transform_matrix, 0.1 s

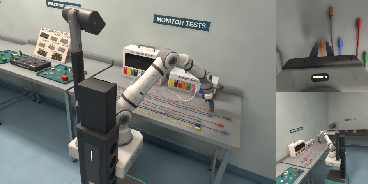R 531 -467 850, -2 -42 -91, -100 2 1, 25. Base. Camera -748 -417 1557, 82 32 -47, 40 -91 7
matrix: -0.019 -1.000 -0.016 0.531 -0.909 0.023 -0.415 -0.467 0.415 0.006 -0.910 0.850; gripper: 0.025
base: 0.000 0.000 0.000

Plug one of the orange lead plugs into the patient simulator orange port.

matrix: -0.018 -1.000 -0.016 0.532 -0.909 0.023 -0.416 -0.467 0.416 0.007 -0.909 0.838
